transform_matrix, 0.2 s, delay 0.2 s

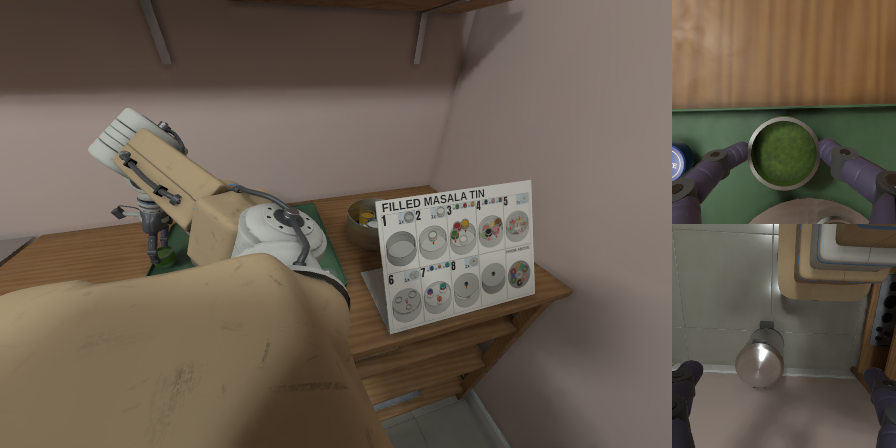R 273 -211 126, 0 0 -100, 0 100 0, 126, tips 0 -74 146, 0 74 147. L -322 693 54, -28 0 -96, -3 100 1, 52, tips 0 35 146, 0 -34 147. Base. Head 75 35. Camera 42 88 501, 22 78 -58, 96 -27 0
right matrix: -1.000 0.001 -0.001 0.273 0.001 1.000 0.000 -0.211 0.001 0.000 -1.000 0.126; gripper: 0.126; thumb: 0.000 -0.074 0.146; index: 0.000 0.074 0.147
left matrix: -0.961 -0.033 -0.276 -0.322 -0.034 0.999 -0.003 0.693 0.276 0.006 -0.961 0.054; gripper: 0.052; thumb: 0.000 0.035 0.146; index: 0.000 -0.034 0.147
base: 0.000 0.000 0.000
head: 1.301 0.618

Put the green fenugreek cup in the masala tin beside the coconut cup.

right matrix: -1.000 0.001 -0.002 0.272 0.001 1.000 0.001 -0.212 0.002 0.001 -1.000 0.126
left matrix: -0.961 -0.051 -0.270 -0.305 -0.050 0.999 -0.010 0.699 0.270 0.004 -0.963 0.131; gripper: 0.037; thumb: 0.000 0.023 0.144; index: 0.000 -0.016 0.143
head: 1.299 0.619
